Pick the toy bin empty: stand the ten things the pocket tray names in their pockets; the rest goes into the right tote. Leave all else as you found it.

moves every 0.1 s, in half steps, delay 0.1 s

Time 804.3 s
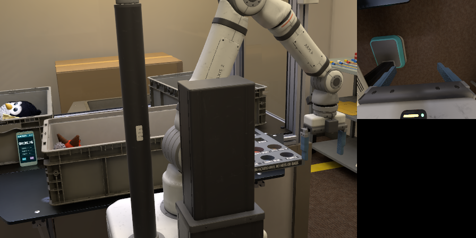C516 R602625549500600500596500528110e538505519

hold
R500494500
R500482500e500482500
R500464500e500464500
R500450500e498452500
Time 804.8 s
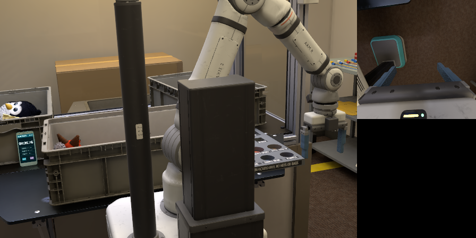C516 R602622549500600500596500528110e538504518

R500446500e496452499
R500448500e498454498
R500454500e500456500
R500458500e500456500
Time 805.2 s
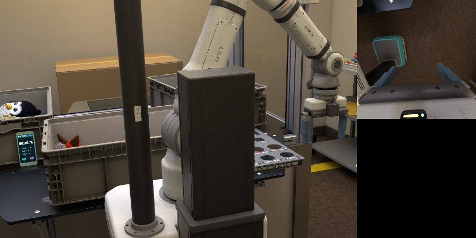C516 R602612549500600500596500528110e537494518

R500460500e502458502
R500468500e507460503
Re507476503
hold
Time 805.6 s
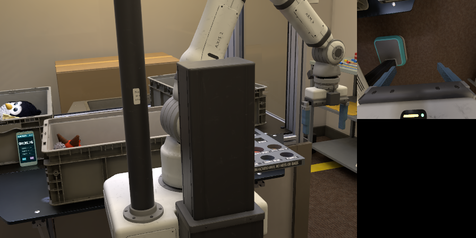C516 R602604549500600500596500528110e538485518

hold
hold
hold
R478496514500498500500
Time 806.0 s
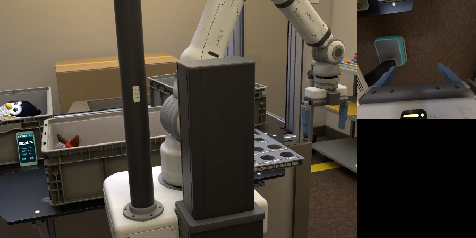C516 R602604549500600500596500528110e538485519

R450494529
R423492547500496500500
R409492557500494500500
R402492563500494500500
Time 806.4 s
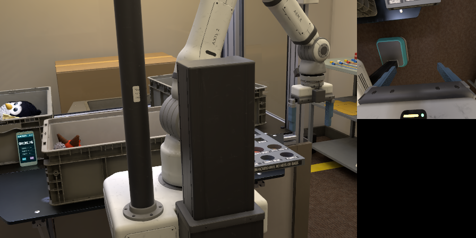C516 R591603555500600500595500530110e533483519

R400490563500494500500
R398490563
R398490563500494502500
R398492563502494502500
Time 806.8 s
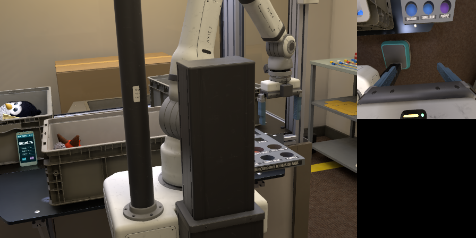C516 R570602568501600500594499533110e522480520

R398490563502494502500
R397490559500494502500
R395490558500494502500
R392490552500494502500
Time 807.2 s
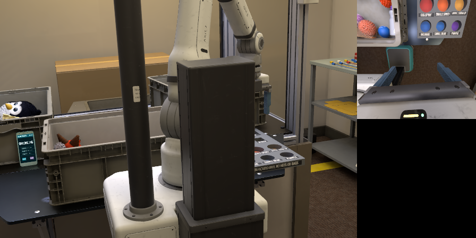C516 R549600580501600500593500537110e514479520

R389490547502494502500
R387490539502494502500
R384490533500494502500
R383490525500494502500
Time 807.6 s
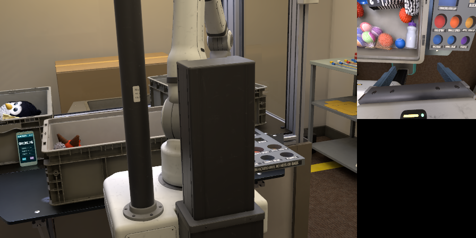C516 R527598589501600500591499541110e508478520

R382490520500492502500
R380488512500492502500
R381488505500494502500
R380490498500494502500
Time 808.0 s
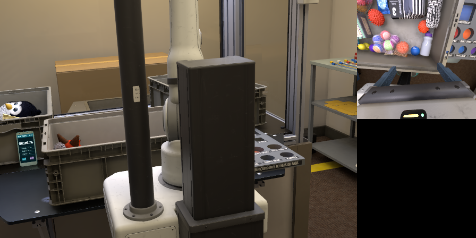C516 R502596592501600500589499545110e503478520

R380490489500494502500
R381490483500494502500
R382490479500494502500
R383490472500494502500
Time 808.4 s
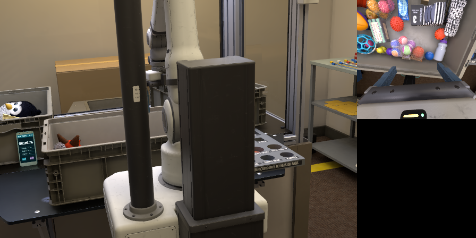C516 R478594589501600500587499549110e498478518

R384490466500494502500
R387490460498494502500
R388490455498494502500
R391490449500494502500
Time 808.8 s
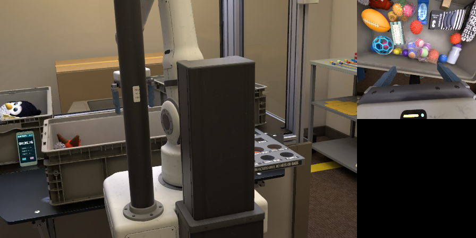C516 R455592582501600500585499552110e494478517

R394490442500494502500
R399490435498494502500
R402490430498494500500
R405490426498494500500
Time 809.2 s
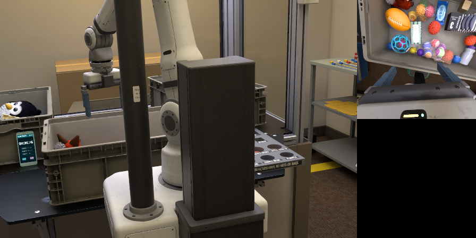C516 R434590569500600500583499556110e489478515

R410490421500494502500
R417492413500494502500
R420490409498494502500
R426490404498494500500
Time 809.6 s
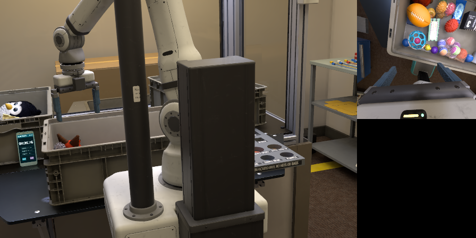C516 R417588552501600501581499559110e485478513

R431492403498494500500
R439492397498494502500
R442492395498494502500
R444490392
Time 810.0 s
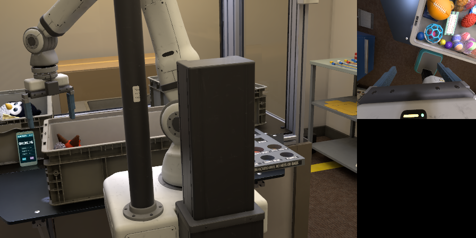C516 R403586532500600501578499562110e480479509

R446492392498496500500
R448492392498494500500
R449492389498494500500
R447492390
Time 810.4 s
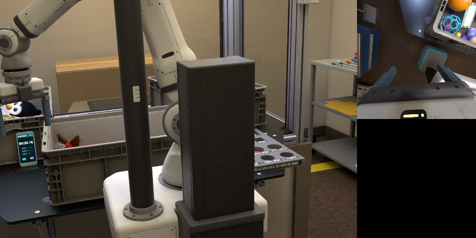C516 R393585510500600501576499565110e475480505

R447492390500496500500
R448492392500494500500
R448492392498494502500
R448492394498494502500
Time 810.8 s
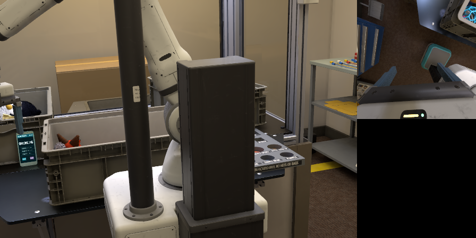C516 R383583487501600501574499568110e467483499

R451494399
R460496416498496500500
R471496440
R484496468
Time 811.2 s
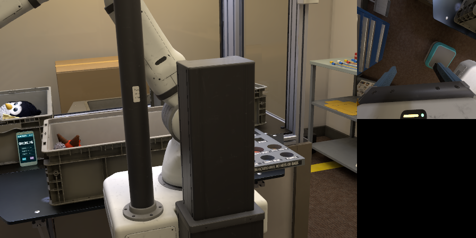C516 R374582468500600501572500570110e458487491

hold
hold
hold
hold
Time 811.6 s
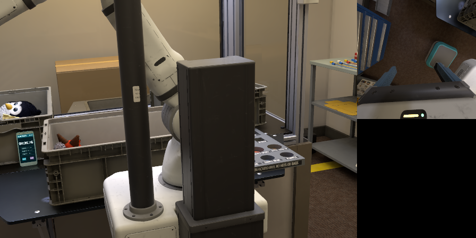C516 R373582466500600500571500570110e457488490

hold
B500500497
B500500491
B501500483
B501500473
R501500504 B500500464
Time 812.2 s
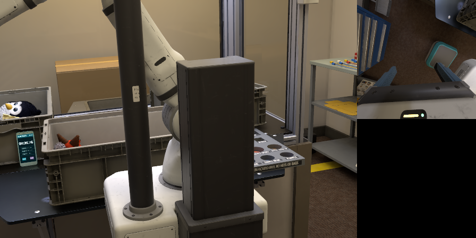C516 R373582468500600500573500569110e457488490

B500501456
B501500447
B501501439
R499500502 B501502430
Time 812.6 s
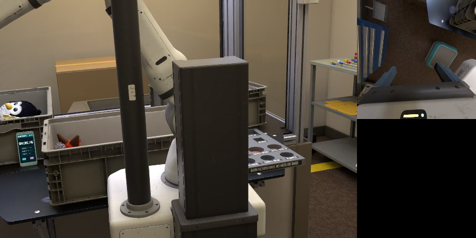C516 R372581481500600500578500562110e457488495

B501502421
R501500504 B501502414
B500503407
B501503400
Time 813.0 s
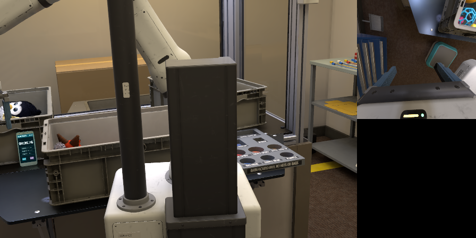C516 R373581503500600500587500550110e459488503

B501503393
R504498507 B501504390
B500506390
B504504389
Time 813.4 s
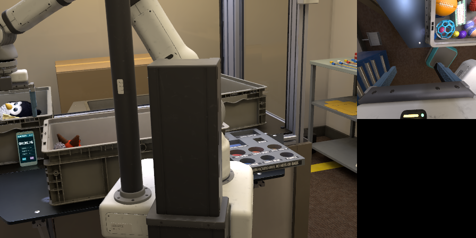C516 R379581533499600500596501529110e464488513

B505504385
B501509385
B500509386
B502503392
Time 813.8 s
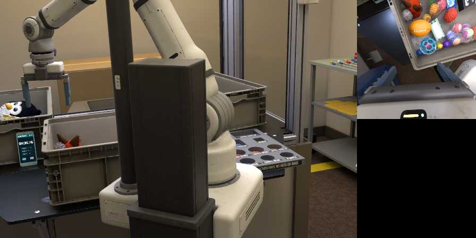C516 R394582566500600500600500503110e471488525

B501505387
B497509389
B500504396
B502501396
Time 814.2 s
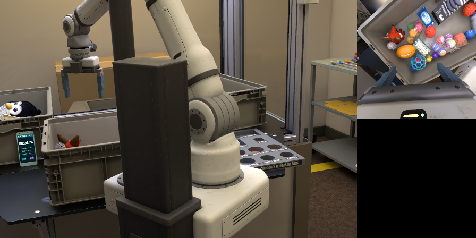C516 R416583593501600500597499478110e482488534

B498506395
B498506397
R485506501498500498500 B502500408
R515492494 B503500405
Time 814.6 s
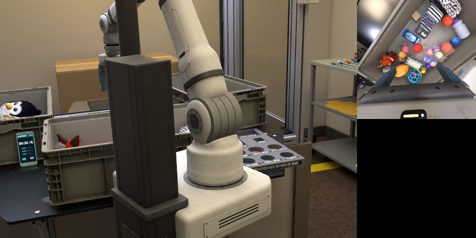C516 R444583612501600500589499454110e493488540

B501505408
B502503414
B505499420
B503502419
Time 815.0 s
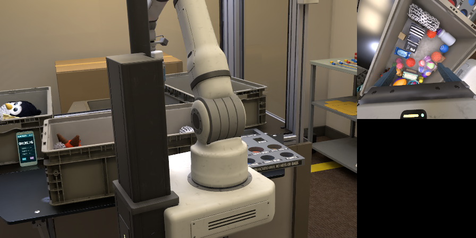C516 R472582623501600500578499437110e504488542

B502504425
B504501435
B504501438
R505496497 B502503445
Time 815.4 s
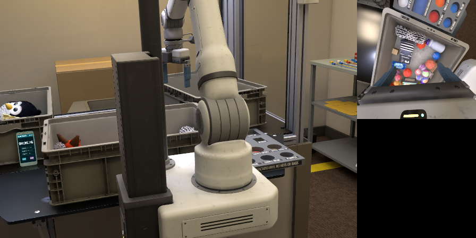C516 R494582626500600500567500426110e513488542

B502503450
B502502459
B502503467
R496500501 B501503475
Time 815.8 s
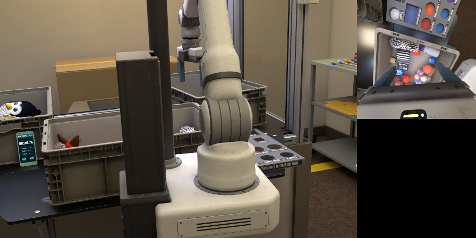C516 R507581627500600500560500420110e518488542

hold
B503503493
B507503502
B512503511
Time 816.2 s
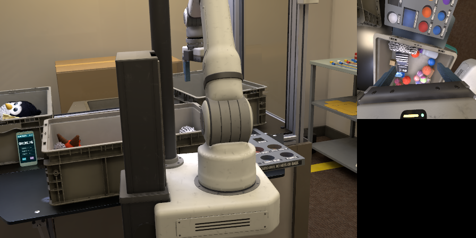C516 R510581628500600500558500418110e520488542

B516503522
R500500500 B521503531
B526503539
R496500501 B532504544
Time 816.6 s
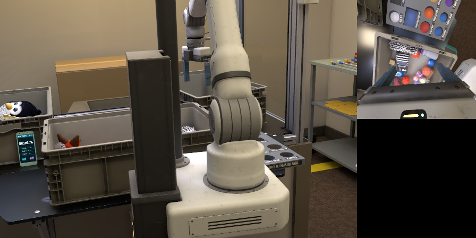C516 R509582629500600500562500422110e524488543

R502500501500498500500 B536503549
R500500500 B539502555
B543503564
B548503572
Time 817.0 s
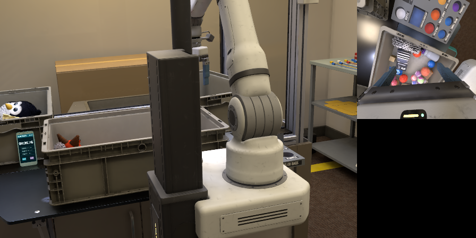C516 R506581631500600500572500430110e531488547

B550502577
B551502583
R498498496 B554503593
B557506599
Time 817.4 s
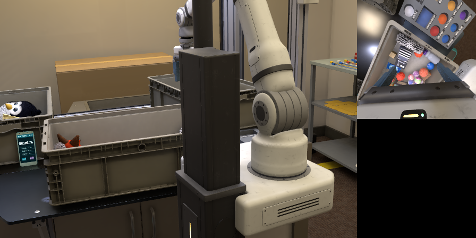C516 R503581633500600500582500443110e541488555

B559505603
R500500498 B560505607
B563508613
B564509616
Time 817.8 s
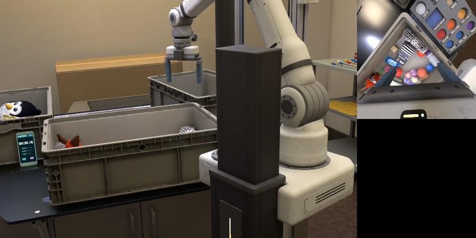C516 R497581634500600500593500462110e551488565

B562507612
B560507613
B565513609
B566513600
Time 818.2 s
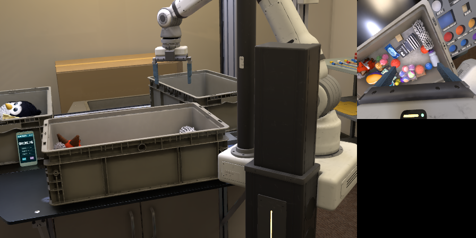C516 R485580626500600501599500490110e557488577

B559503581
B556504592
B557509593
B552507588
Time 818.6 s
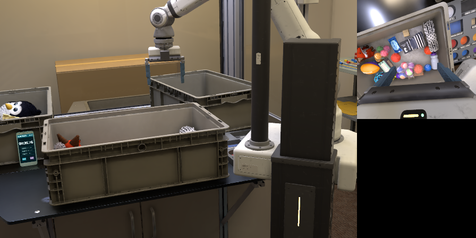C516 R480580626500600501599500511110e560488592

R502502504 B547503581
B547507583
B547509574
B541503557
